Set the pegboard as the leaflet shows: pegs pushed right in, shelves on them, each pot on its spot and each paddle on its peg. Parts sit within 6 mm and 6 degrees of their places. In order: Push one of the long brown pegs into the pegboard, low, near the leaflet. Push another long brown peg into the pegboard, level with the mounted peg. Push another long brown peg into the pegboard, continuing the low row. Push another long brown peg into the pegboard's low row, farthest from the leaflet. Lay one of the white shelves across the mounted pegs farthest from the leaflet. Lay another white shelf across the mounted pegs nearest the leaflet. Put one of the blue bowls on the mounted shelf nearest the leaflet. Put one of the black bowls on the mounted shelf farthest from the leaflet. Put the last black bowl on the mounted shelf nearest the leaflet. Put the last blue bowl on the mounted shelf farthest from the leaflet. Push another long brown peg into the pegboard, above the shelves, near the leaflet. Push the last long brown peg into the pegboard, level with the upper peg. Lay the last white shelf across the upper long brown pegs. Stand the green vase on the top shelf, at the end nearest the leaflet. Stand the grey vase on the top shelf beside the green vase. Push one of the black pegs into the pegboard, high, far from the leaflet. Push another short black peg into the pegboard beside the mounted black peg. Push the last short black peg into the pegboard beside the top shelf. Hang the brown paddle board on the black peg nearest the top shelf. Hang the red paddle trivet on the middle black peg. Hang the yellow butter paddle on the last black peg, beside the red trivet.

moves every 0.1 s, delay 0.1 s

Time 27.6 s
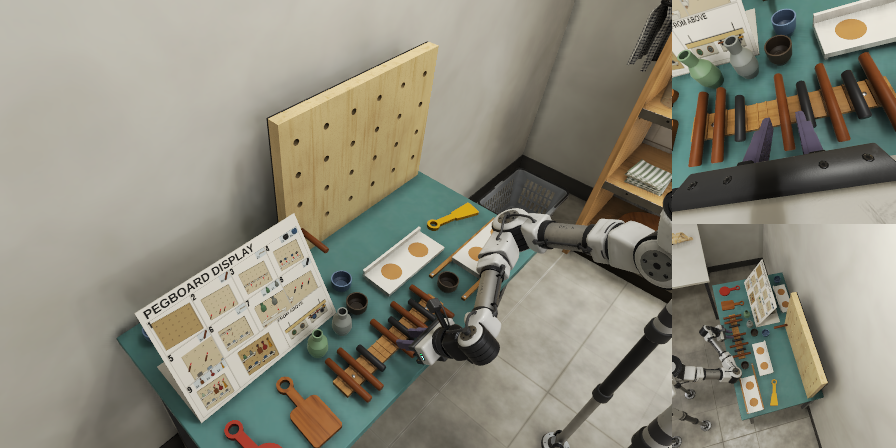C544 R547757407449571549569500572033e616715460

R499520499
R500517500
R500512500
R500507500
hold
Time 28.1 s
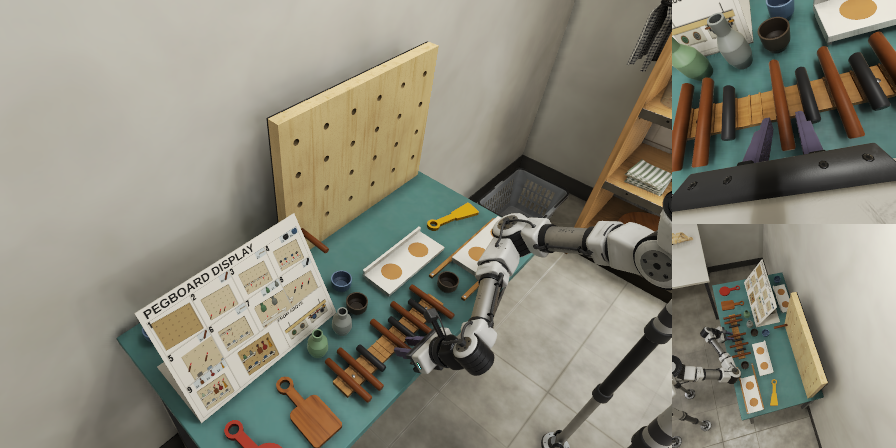C544 R546766406449571550570500571033e617718458

R500501500
R500500500500500500467
hold
hold
hold
hold
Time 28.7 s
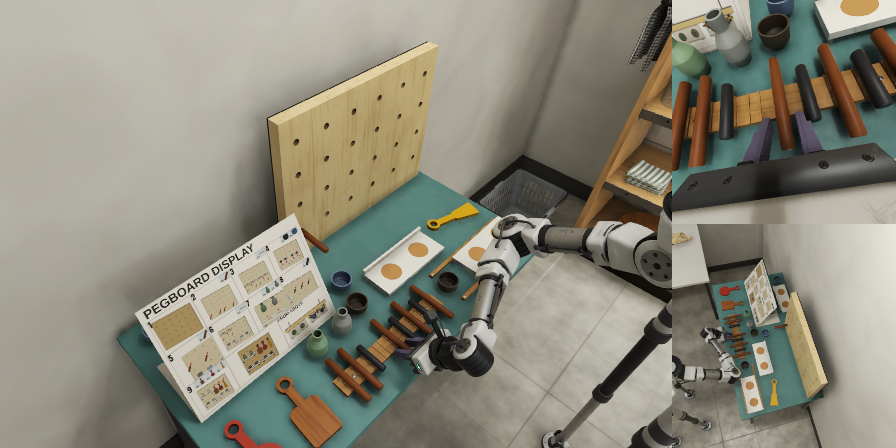C544 R546767406449571550570500571030e617718458

hold
hold
hold
R500496500
R500491501
R502482504
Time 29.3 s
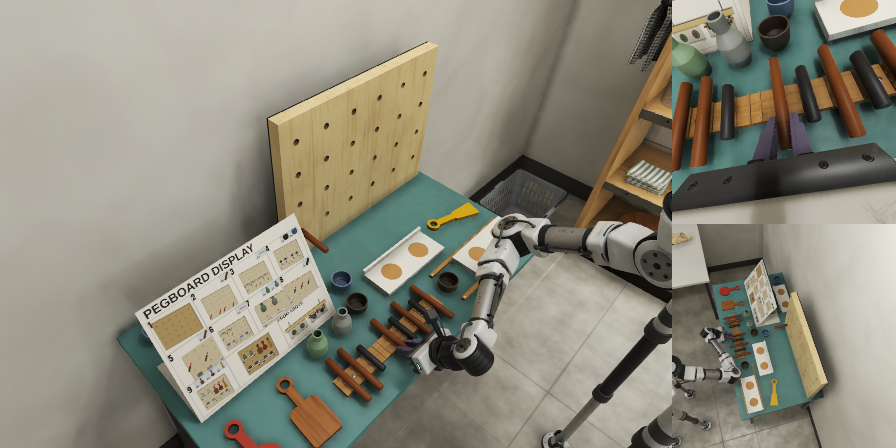C544 R546766406449571550570500571017e617718458

R505473508
R509466516
R512464525500500500500
R511469534
R507477542
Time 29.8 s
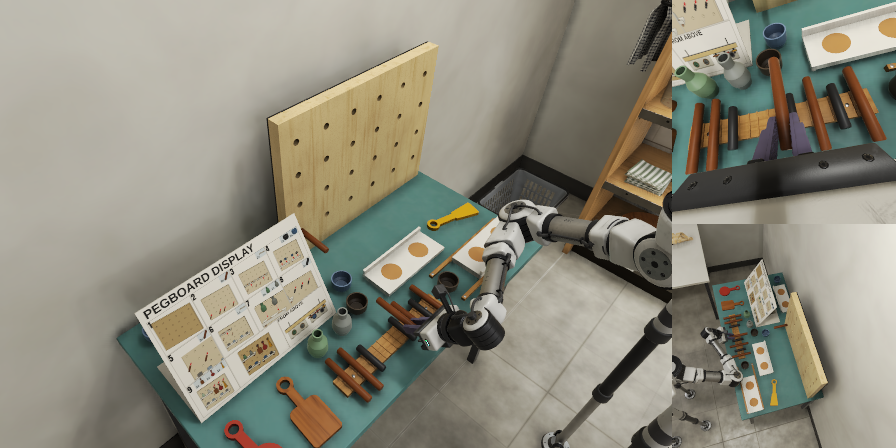C544 R550750414449571549570500572017e620712465

R501487549
R496494554
R494499556e540485521
R493500557
R493500557
